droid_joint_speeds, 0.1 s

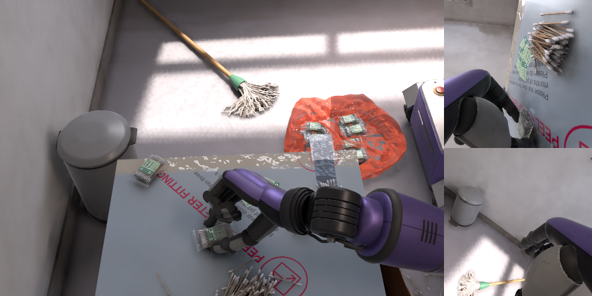R joints 126 59 -64 119 79 -98 56, 759 -380 846, 0 0 -100, 100 0 0, 168, tips 26 -19 216, 37 182 218, 7 183 219, -22 184 213, -49 181 180. L joints 72 52 -18 80 82 -63 -90, 1055 643 621, 72 17 -67, -24 97 -1, 21, tips 24 -48 218, 26 -116 220, 11 -76 130, -17 -70 116, -37 -68 104. Torso joints 37. Camera 965 1268 1665, 6 -64 -77, -100 0 -7

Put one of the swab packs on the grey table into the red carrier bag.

[0.00, 0.00, 0.00, 0.00, 0.00, 0.00, 0.00, 0.00, 0.000, 0.000, 0.000, 0.000, 0.000, 0.000, 0.000, 0.000, 0.000, 0.000, 0.000, 0.000, 0.000, 0.000, 0.000, 0.00, 0.00, 0.00, 0.00, 0.00, 0.00, 0.00, 0.89, 0.000, -0.028, -0.010, 0.000, 0.019, -0.009, 0.009, 0.002, -0.025, 0.001, 0.008, -0.020, -0.005, -0.010, -0.020, 0.000]
